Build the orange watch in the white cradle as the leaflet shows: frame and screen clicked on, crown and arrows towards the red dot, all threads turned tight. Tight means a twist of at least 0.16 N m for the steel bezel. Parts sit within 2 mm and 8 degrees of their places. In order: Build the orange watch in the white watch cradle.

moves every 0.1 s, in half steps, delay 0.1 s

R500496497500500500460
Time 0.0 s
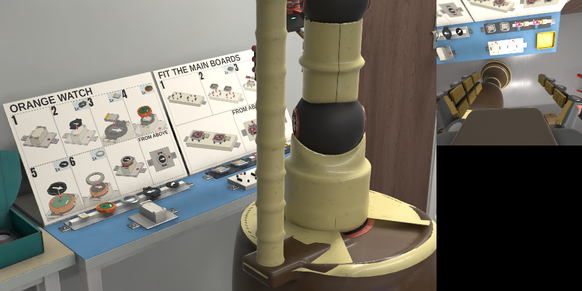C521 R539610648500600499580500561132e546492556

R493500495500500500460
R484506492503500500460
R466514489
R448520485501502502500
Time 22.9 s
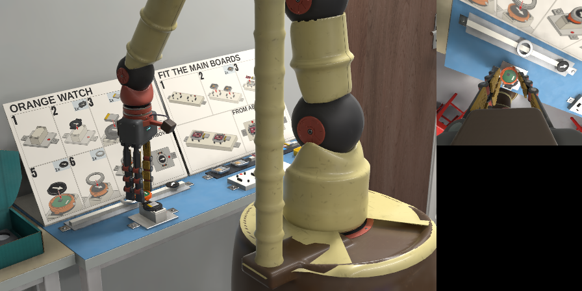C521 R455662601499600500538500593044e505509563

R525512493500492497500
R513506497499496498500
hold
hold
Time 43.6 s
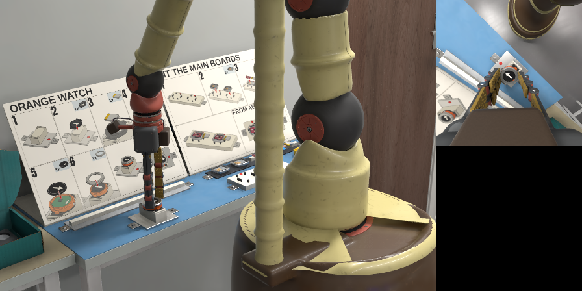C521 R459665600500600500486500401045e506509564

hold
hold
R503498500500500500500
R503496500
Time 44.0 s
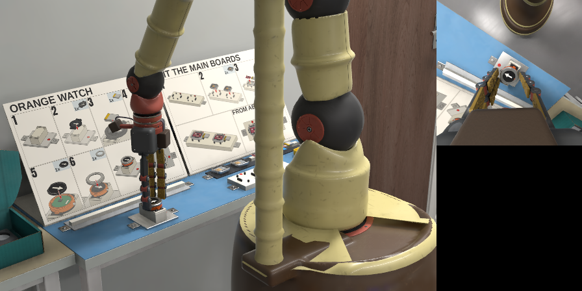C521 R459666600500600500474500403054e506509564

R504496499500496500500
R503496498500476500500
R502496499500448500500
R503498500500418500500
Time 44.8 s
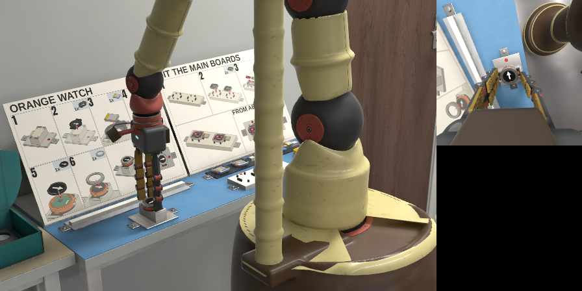C521 R459666600500600500556500417054e505509564

R504496499500384500500
R503498500500384500500
R503498500500384500500
R503498500500384500500
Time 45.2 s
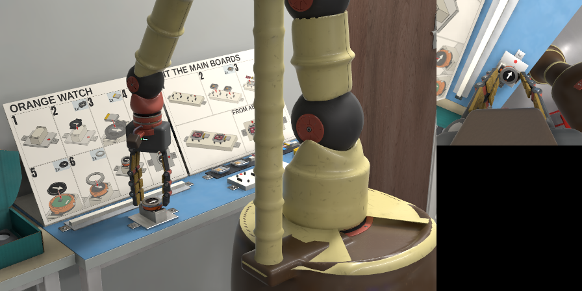C521 R459666600500600500599500486054e506509564

R503496500502384499500
R503496500502384499500
R502496499500382500500
R502498499500382500500
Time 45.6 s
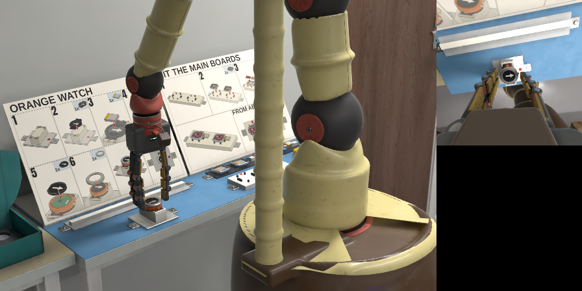C521 R459666600500600500577500564054e506509564

R503498500501384502500
R503496500501384502500
R503496500500384500500
R502496499502384499500
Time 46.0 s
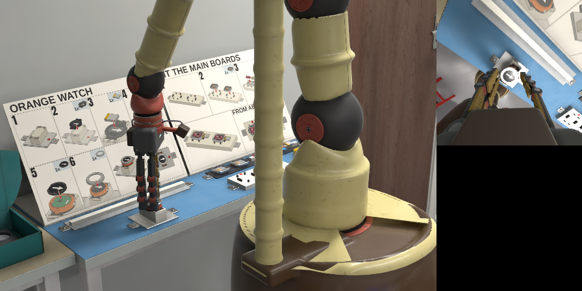C521 R459666600500600500504500600054e506509564

R502498499502388499500
R503498500500404500500
R504498499500428500484
R503496500501460502500
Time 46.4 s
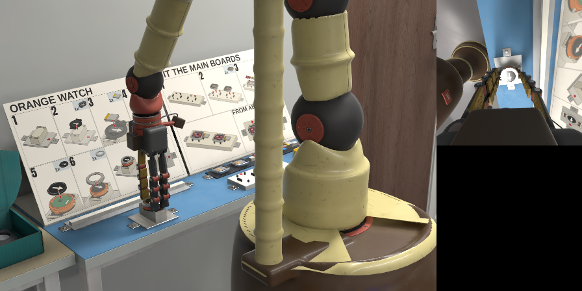C521 R459666600500600500435501576054e505509564

hold
R502496499500498500500
hold
hold
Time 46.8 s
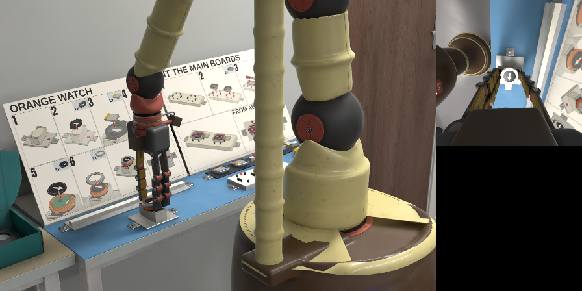C521 R459666600500600500427500568047e506509564

hold
hold
R503496500500500500492
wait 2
R504498499
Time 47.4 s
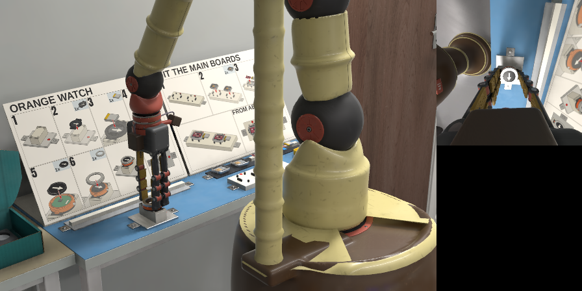C521 R459666600500600500427500568045e506509564

hold
hold
hold
R503498500500526500500
R503498500500556500500
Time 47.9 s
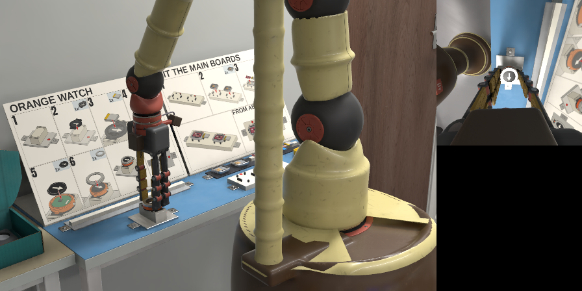C521 R459666600500600500427500568045e506509564

R503498500500584500500
R503498500498604501500
R503498500498614501500
R503498500500616500500
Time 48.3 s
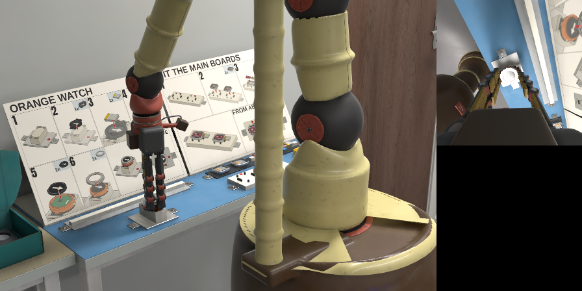C521 R459666600500600500473500596045e506509564

R502498499500616500500
R502498499500616500500
R504498499500616503500
R504500499500616503500
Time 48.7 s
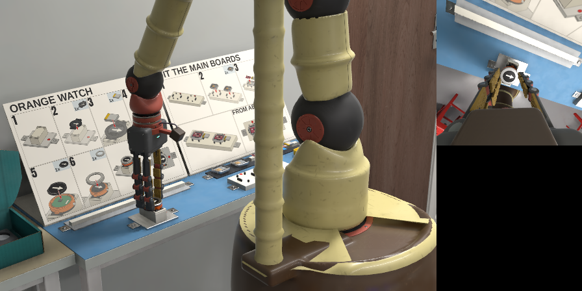C521 R459666600501600500553500585045e505509564

R503500500498618501500
R502500499498618501500
R502500499498616501500
R502500499500616500500
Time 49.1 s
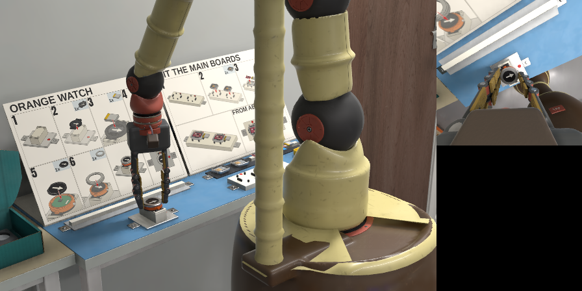C521 R459666600500600500599500517045e506509564

R502500499498616501500
R502500499500616503500
R502498499500616503500
R502500499500618500500
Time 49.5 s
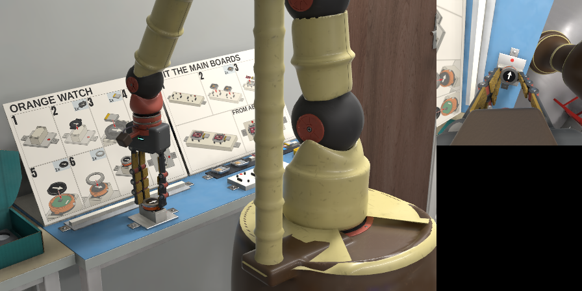C521 R459666600500600500579500439045e505509564

R502500499500618500500
R503498500500614503500
R503498500500596503500
R503498500501572502510
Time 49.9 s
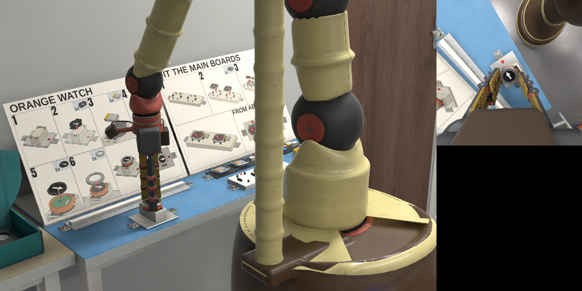C521 R459666600500600500508500400045e505509564

R502498499500540500509
hold
R503498500500502500500
hold
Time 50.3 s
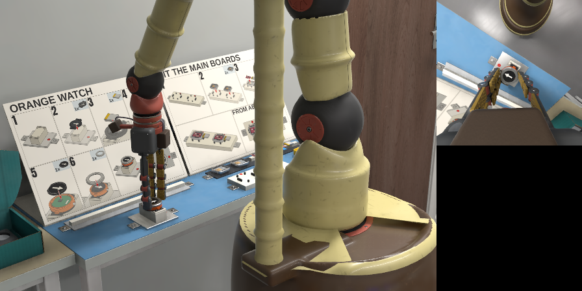C521 R459666600500600500474500404045e506509564

hold
R502498499500496500500
R502496499500474500500
R503496500501446502500
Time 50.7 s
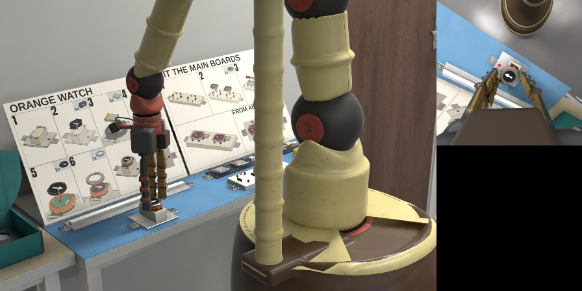C521 R459666600500600500475500403054e505510564

R503496500501418502500
R504498499500396500500
R503496500502386499500
R503496500502384499500
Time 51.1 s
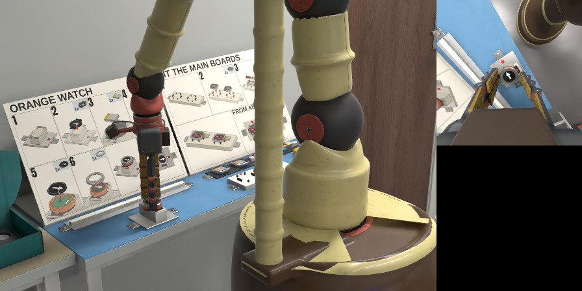C521 R459666600500600500528500404054e506509564

R502496499500384500500
R502496499500384500500
R503496500500384500500
R504496499500384500500
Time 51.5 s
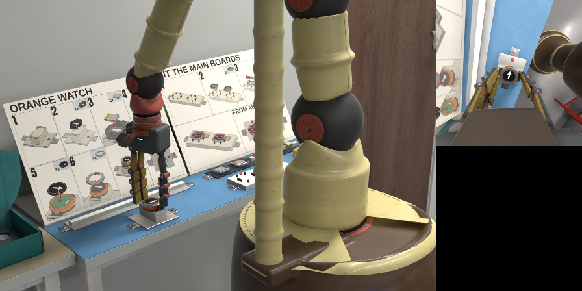C521 R459666600500600500590500456054e506509564

R503496500500384500500
R503496500502384499500
R503498500502384499500
R502498499500384500500
